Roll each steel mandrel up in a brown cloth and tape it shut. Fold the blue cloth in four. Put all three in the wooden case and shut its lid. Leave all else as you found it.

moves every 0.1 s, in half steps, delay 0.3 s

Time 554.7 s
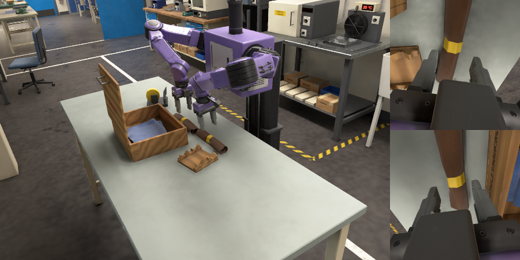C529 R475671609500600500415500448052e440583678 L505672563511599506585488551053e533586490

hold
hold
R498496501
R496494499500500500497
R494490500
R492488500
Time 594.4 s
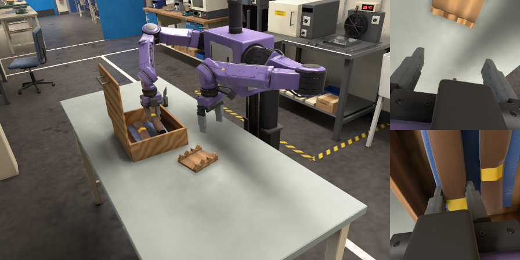C529 R439673588500600500409500458034e438587665 L507646515500600500563500578094e586593484

R502512501
R502508501
R500504500
R500502500
hold
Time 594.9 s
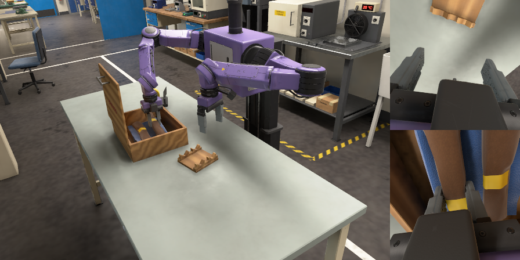C529 R439678588500600500409500458034e437589664 L507646515500600500563500578094e586593484

hold
hold
hold
hold
R502494501
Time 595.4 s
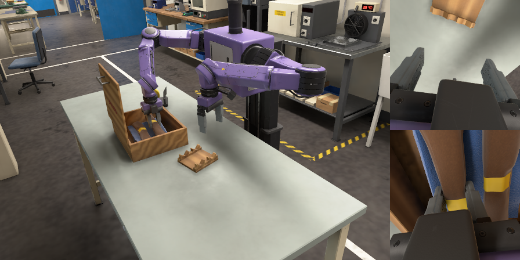C529 R439680588500600500409500458034e437590664 L507646515500600500563500578094e586593484

R504494501
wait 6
R501496502
R501498502
R501502502
R502504499
R502504499
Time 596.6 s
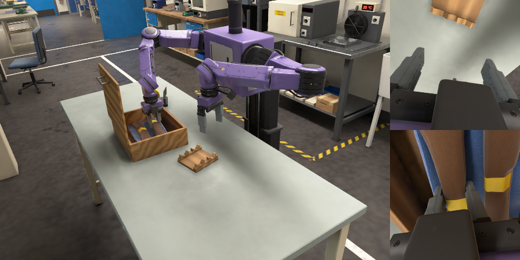C529 R439680588500600500409500458034e437590664 L507646515500600500563500578094e586593484

R502504499
R501506502
R501508502
R501508502501500502500
R500510500
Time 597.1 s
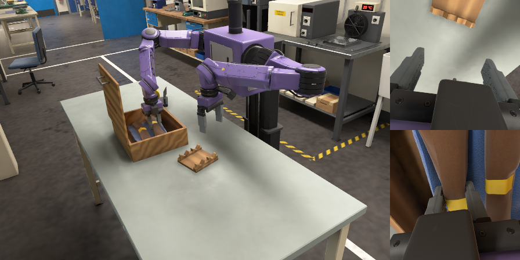C529 R440682588500600500409500458034e437591664 L507646515500600500563500578094e586593484

R500510500
R500494500
hold
hold
hold
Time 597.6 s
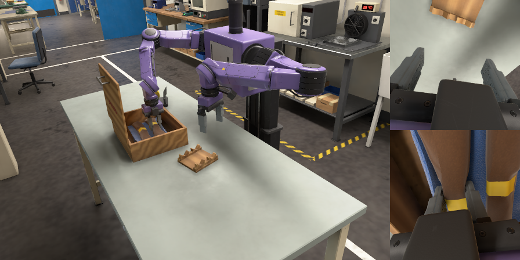C529 R439683588500600500409500458034e437591663 L508645515500600500563500578094e586593484

hold
hold
hold
hold
hold
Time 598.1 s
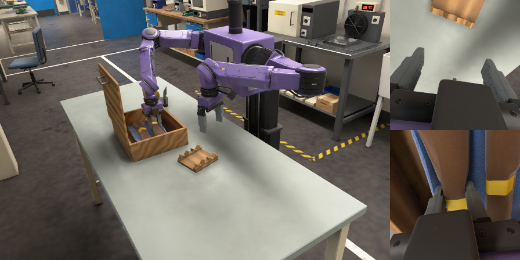C529 R439682588500600500409500458034e437590663 L508645515500600500563500578094e586593484

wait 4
R502506499500500500510
hold
hold
hold
R500500500500500500507
hold
hold
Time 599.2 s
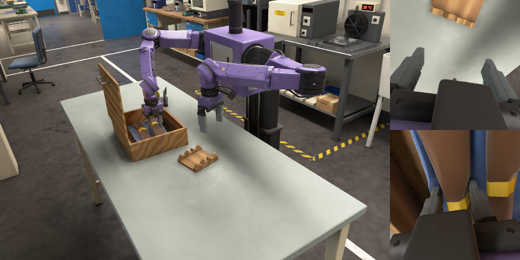C529 R440683588500600500409500458044e437591663 L508645515500600500563500578094e586593484

R501494502
R501488502
R500484500
R500482500
R500480500
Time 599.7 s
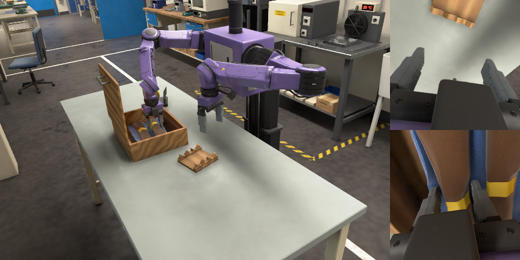C529 R440682588500600500409500458051e437590663 L508646515500600500563500578094e586593484

R500476500
R500472500
R500466500
R500460500500498500500e503486510
R500454500
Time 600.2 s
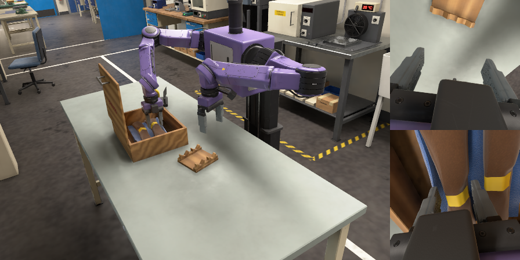C529 R440678588500600500409500458051e438587664 L508645515500600500563500578094e586593484

R498448499498498501500
R496442499499498502500
R496434499499498502500
R494426500497498505496e509468518
R491420498497498505500e510466522
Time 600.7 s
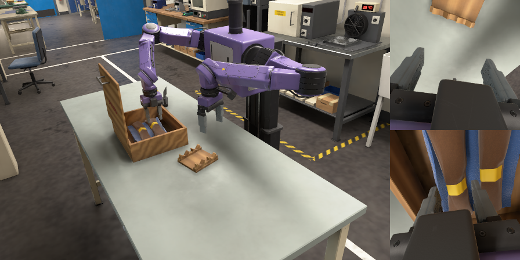C529 R439669588499600499410499457051e439583667 L508645515500600500563500578094e586593484

R489414499497498505496e512466520
R487408498497496505500e515460516
R487410498498496507500e515462515
R489436497
R493466498
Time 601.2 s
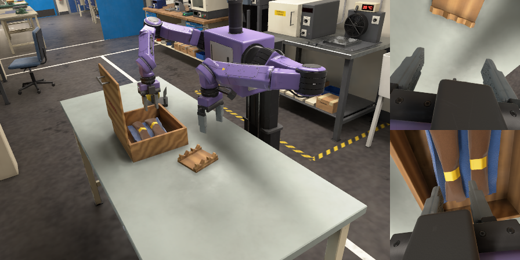C529 R438652587496600497410495456043e441575671 L508645515500600500563500578094e586593484

R498490501500500500500
R498498501
hold
hold
hold
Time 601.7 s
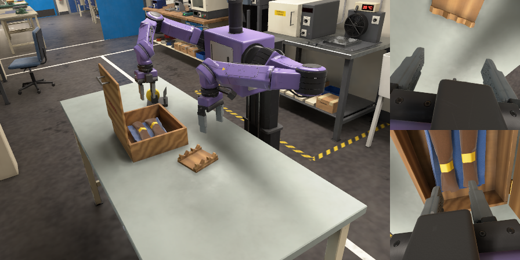C529 R436642587493600496411492454043e442572672 L508645515500600500563500578094e586593484

hold
hold
R498500499
hold
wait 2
R494464500499500502496
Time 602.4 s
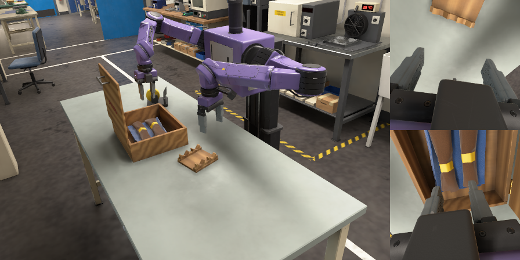C529 R436642587493600496411492454043e442572672 L508645515500600500563500578094e586593484

R487428498498500507492
R477398492495500510500e519462509
R470392490495500510496e518466505
R463390486495498510500e516468498
R457392481495498510496e516468491
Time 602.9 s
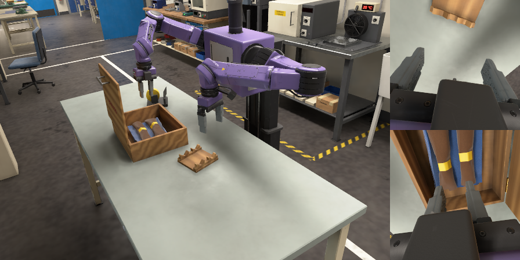C529 R434635587491599495411490455035e444568673 L507646515500600500563500578094e586593484

R452398478495498512500e514470484
R450404477493498512500
R447412476493498512500
R447422474493500510500
R442432471491500511500
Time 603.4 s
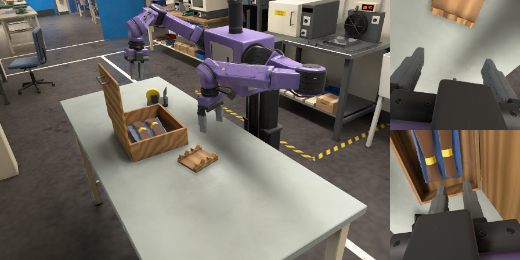C529 R425612583484598491413481454027e448561671 L508645515500600500563500578094e586593484

R439438468489500513500
R436446466487498514500e498504470
R436456466487500514500
R441470467491500511500
R446484470491500507500
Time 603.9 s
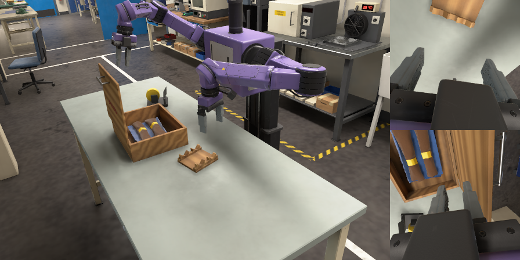C529 R413596577476596484415471455027e449558664 L508645515500600500563500578094e586593484

R452498472496500501500
R459508474501500496500
R465514479503500495500
R472516481505500495500
R477518484503500495500
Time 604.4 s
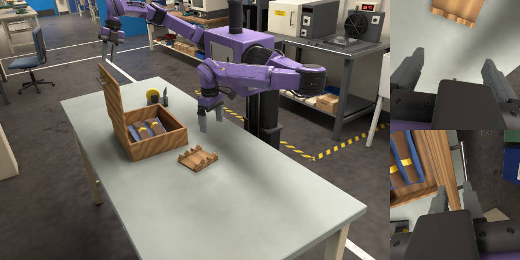C529 R402591570472594479417465457027e448561656 L508645515500600500563500578094e586593484

R481518485503500495500
R484518488501500496500
R485514490501500498500
R487512491501500498500
R490512493501500498500
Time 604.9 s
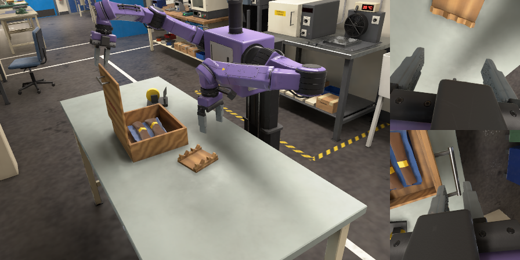C529 R396595566476595481415470456027e448564647 L508645515500600500563500578094e586593484

hold
hold
hold
hold
R498504501
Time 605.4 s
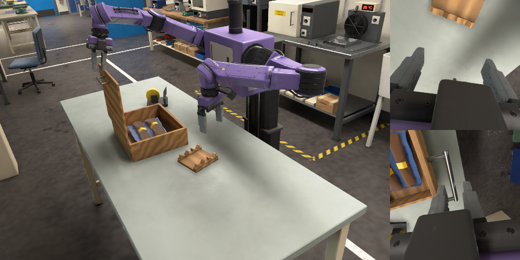C529 R394597564478596482415472455027e448565644 L508646515500600500563500578094e586593484

R498508501501500498500
R498516499
R499522498503500495500
R498528499502500493500
R497532497504500493500
R495536497504500493500e494524485
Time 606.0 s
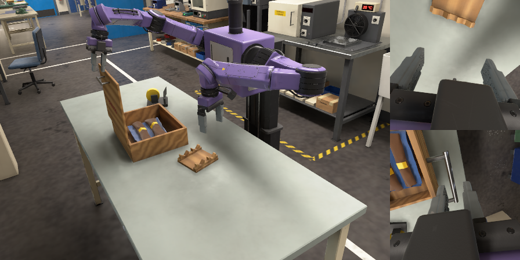C529 R393599564479596483414474455027e448566643 L508645515500600500563500578094e586593484

R495540495
R495540495
R495540495
R495532497
R495528497
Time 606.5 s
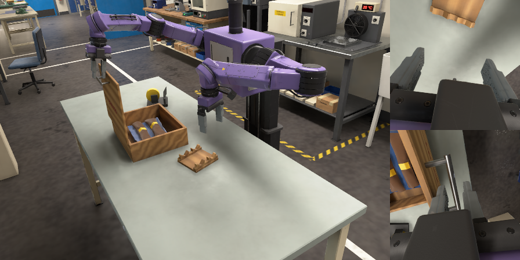C529 R392607563484598485413479455027e447571640 L508646515500600500563500578094e586593484

R497520497
R497516497
hold
hold
hold
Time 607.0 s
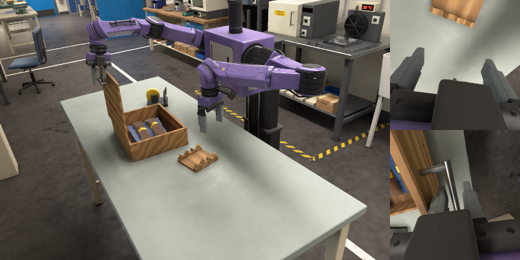C529 R391613563484598485413479455027e446573640 L508645515500600500563500578094e586593484

R500500500500500500487
hold
hold
hold
hold
hold
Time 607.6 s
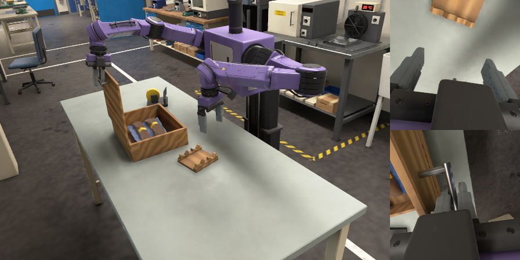C529 R391614563484598485413479455014e446573640 L508645515500600500563500578094e586593484

R505500503
R510500505501500502500
R512500505
R512498505499498504500
R512498505
R512498505497500505500
R512498507
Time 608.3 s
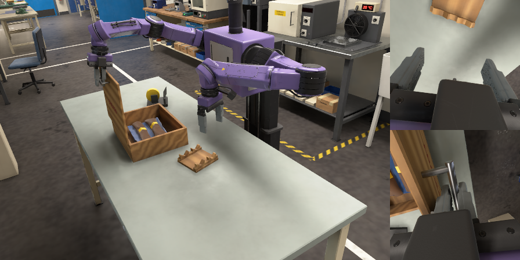C529 R393614563482597485414478455014e445572643 L508645515500600500563500578094e586593484

R513498509497500505500
R515498508498500507500
R517498510496500507500
R520498511496500509500e495494535
R522498512496500509500
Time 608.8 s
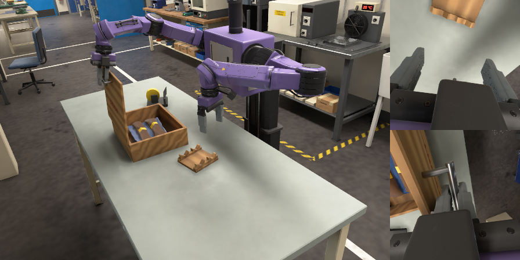C529 R395613564479596484415473455014e445570648 L508646515500600500563500578094e586593484

R525498514496500509500
R527498515495500512500
R530500518493500512500
R534500517494500514500
R537502521494500514500
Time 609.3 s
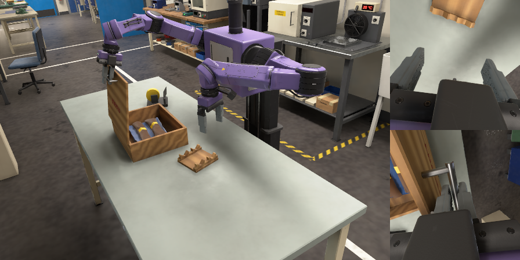C529 R400613567471594481417466456014e444568656 L508645515500600500563500578094e586593484

R539504520494500514500
R542506523492500517500e504496549
R544508523492500517500
R546510524490500517500
R547512526491500519500
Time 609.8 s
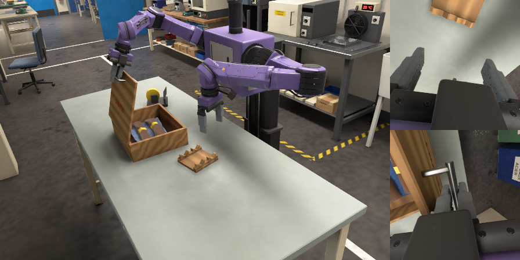C529 R408614571461589476422454458014e445565667 L508645515500600500563500578094e586593484

R549516526491502519500
R549518526493502519500
R549522526493502519500
R549526527493500519500e506502529
R549530527492500517500e505504524
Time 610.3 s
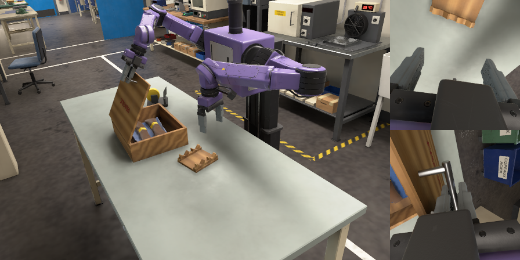C529 R418616577448580470429440463014e447564676 L508645515500600500563500578094e586593484

R549532527495502512500e501504518
R549534527496502509500
R549538526496502509500
R546540524499502511500
R544542525498504509500
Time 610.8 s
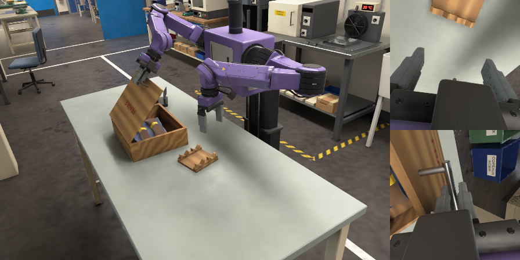C529 R428623582439572467436431466014e448564681 L508645515500600500563500578094e586593484

R540544524502504506500
R540546522503504503500
R535546521505504503500e494502471
R535548519504504501500
R530548518504504501500
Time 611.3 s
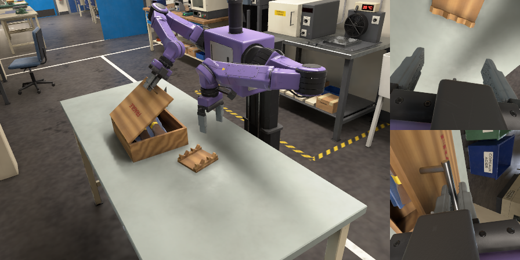C529 R438632588434568468439427468014e448563678 L508645515500600500563500578094e586593484

R527546515504504501500
R525544514504504501500
R522542512504504499500
R520540511504502499500
R517538510506502498500e491512469
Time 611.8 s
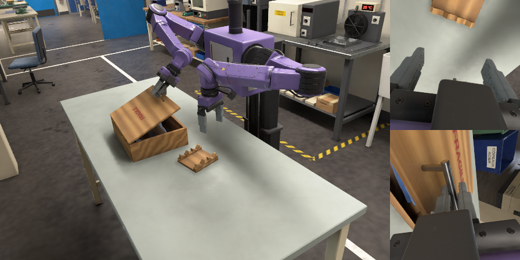C529 R444642591433569472439428468014e447563671 L508645515500600500563500578094e586593484

R515536508506502498500
R515534508505502496500
R512530507503502497500
R510528507503502497500
R508524506
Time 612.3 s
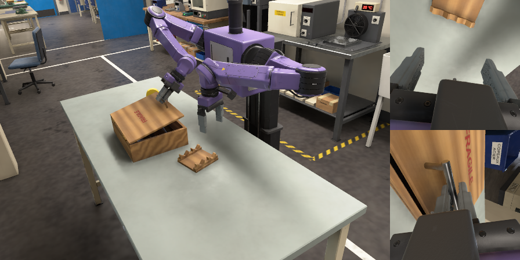C529 R448650593433571476437429467014e445565664 L508645515500600500563500578094e586593484

R505522505504502499500
R505520503
R505516503
R505514503501502498500
R502512501
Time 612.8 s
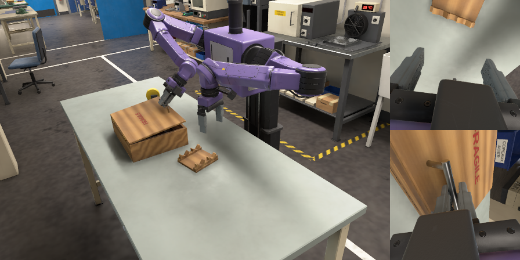C529 R450656594434572479436431466014e444567660 L508645515500600500563500578094e586593484

R502510501
R502508501502500499500
R502508501e495510495
R502508501
hold
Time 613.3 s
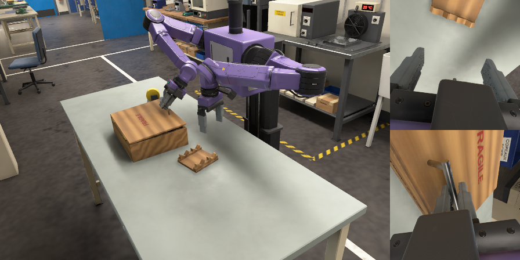C529 R450659595435573480435432466014e444568658 L508645515500600500563500578094e586593484

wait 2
R500500500
R500502500
R500504500
R500506500502502499500
R500506500
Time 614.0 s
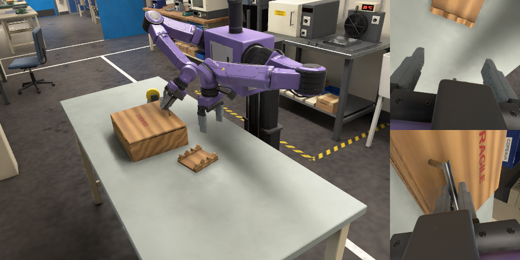C529 R451660595435573480435432465014e443569657 L508645515500600500563500578094e586593484

R500506500
R500506500
R500506500
hold
R501506502
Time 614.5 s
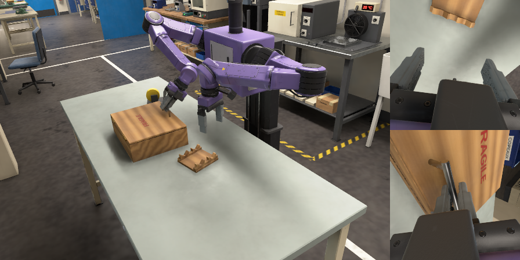C529 R451661595435574482434433466014e443570656 L508645515500600500563500578094e586593484

hold
R502506501
hold
hold
R500502500
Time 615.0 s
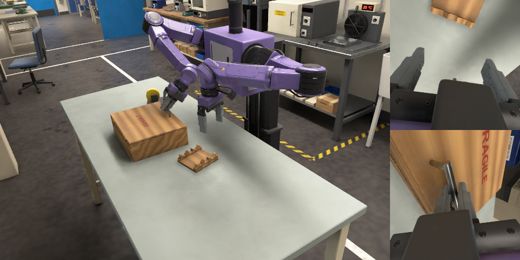C529 R451662595435573481434433465014e443571655 L508645515500600500563500578094e586593484

hold
hold
R502498501501500498509
R502494501503498495500
R507490502504498493500
R509488504505500488500
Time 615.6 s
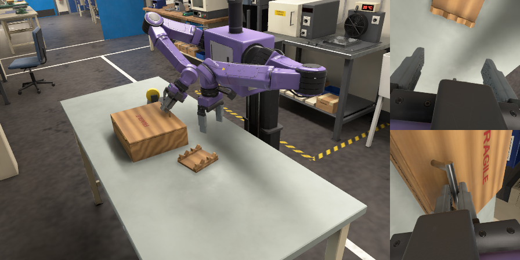C529 R451663595435574482434433465023e443571655 L508646515500600500563500578094e586593484

R512486505508500485500
R514482504508500483500
R516476504509498481500
R518470503509498479500
R520464505510498476500e503492547
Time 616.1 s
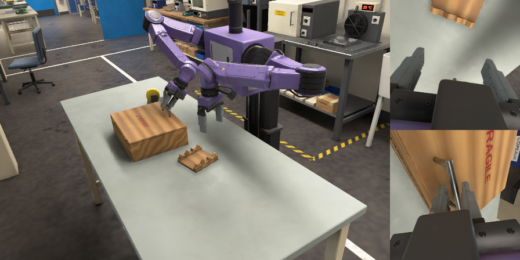C529 R453660596442580485429441462023e443569659 L508645515500600500563500578094e586593484

R521458507509498473512e507494552
R516452506508498471500e508494558
R510446507506498469512e510494564
R496444514506500469500e508504573
R480444524503500468512e513512582
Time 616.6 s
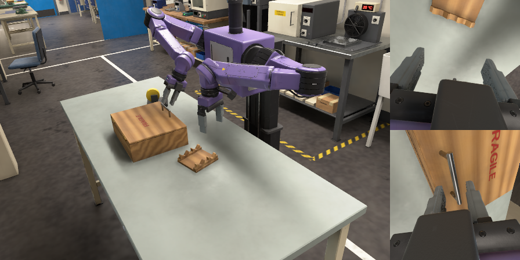C529 R457652597457590489420457458035e445566669 L508645515500600500563500578094e586593484

R462446540503502468500e515524596
R450448552503502468512e520530598
R449456560504504470500e521532590
R452464564505506474512e522532579
R457472566505508480500
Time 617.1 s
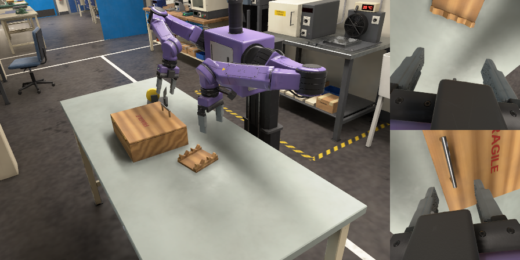C529 R452640603479598492413478457071e448569688 L508645515500600500563500578094e586593484

R461476567504510486511
R463480567506510492500
R467482566507512494500
R469486565507510494500
R472488562505510495500
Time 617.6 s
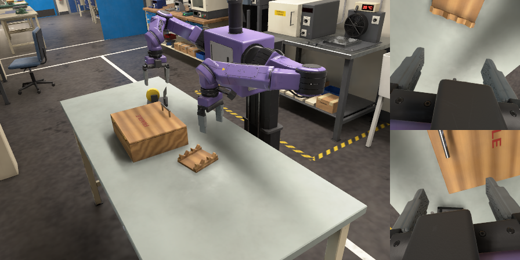C529 R443634617493600495408492461094e453576703 L508645515500600500563500578094e586593484

R475490557505508495500
R478494554505508496500
R481496549505508496500
R483498544
R486498537503504497500
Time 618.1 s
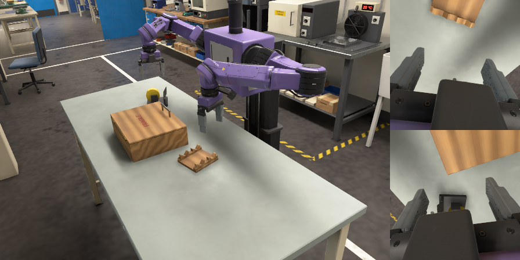C529 R437631630498600498406497467094e459581712 L508645515500600500563500578094e586593484

R490498530501504498500
R492498523501504498500
R493498521
R494500516502502499500
R496500514502502499500
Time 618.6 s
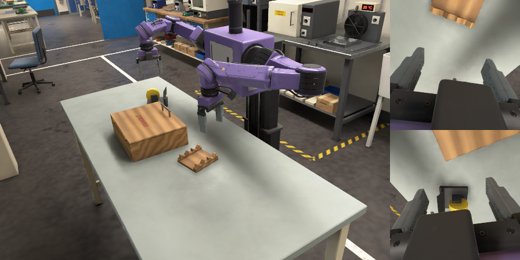C529 R434630637500600499404500471094e462584717 L508645515500600500563500578094e586593484

hold
hold
hold
hold
hold
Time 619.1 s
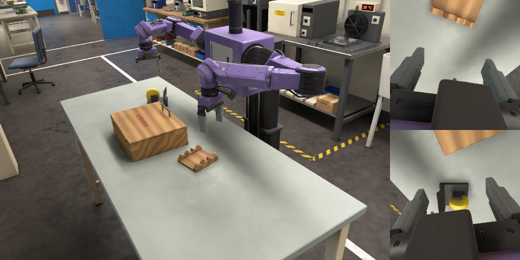C529 R434630640500600500404500472094e463586718 L508645515500600500563500578094e586593484

hold
hold
hold
hold
hold
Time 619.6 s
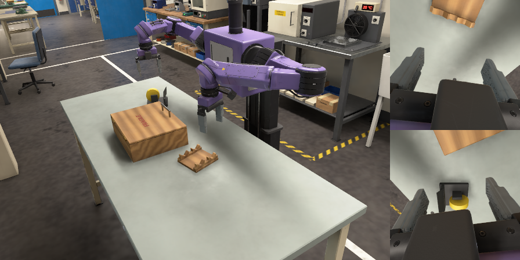C529 R434630640500600500404500472094e463586718 L508645515500600500563500578094e586593484

hold
hold
hold
hold
hold
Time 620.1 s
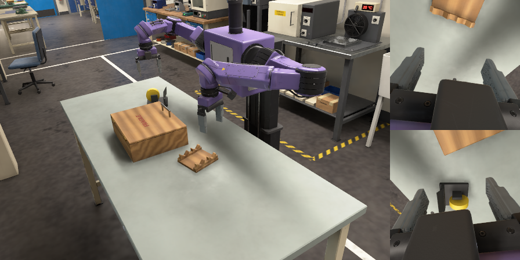C529 R434630640500600500404500472094e463586718 L508645515500600500563500578094e586593484

done
